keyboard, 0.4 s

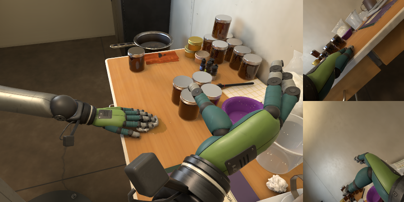R 122 180 240, 8 -9 99, 92 -39 -11, 96, tips 15 -12 123, 21 106 124, 4 106 125, -13 107 122, -28 104 102. L -79 549 420, 36 93 11, -93 37 -6, 29, tips 56 -104 74, 24 -144 97, -1 -152 102, -18 -144 97, -39 -121 88. Camera 1181, 0 68 73, 100 -1 0

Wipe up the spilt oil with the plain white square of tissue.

L> d12 r1 w14 x16 index 2 0 0 middle 3 0 0
